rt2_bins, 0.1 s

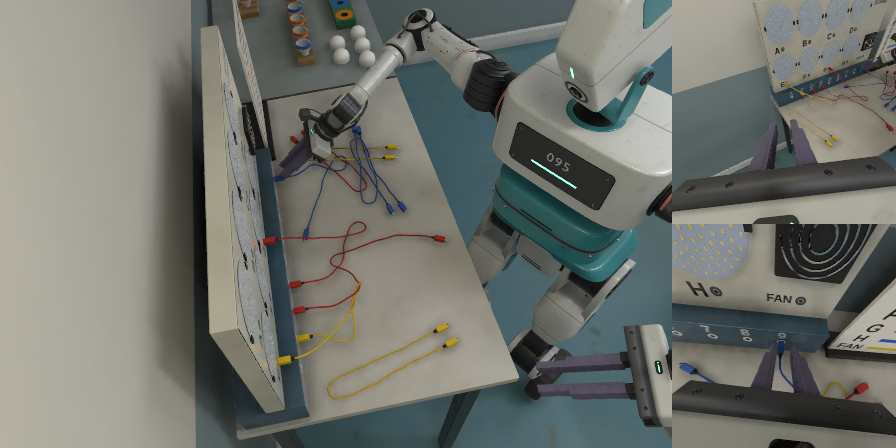R 394 -607 74, 59 -39 -71, -55 -83 0, 24. L 464 227 307, 56 -66 -50, -76 -64 0, 24. Base. Camera 829 247 1087, -33 -49 -81, -76 65 -8

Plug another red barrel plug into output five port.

0 114 123 133 130 130 104 207 128 128 128 128 128 128 207 128 128 128
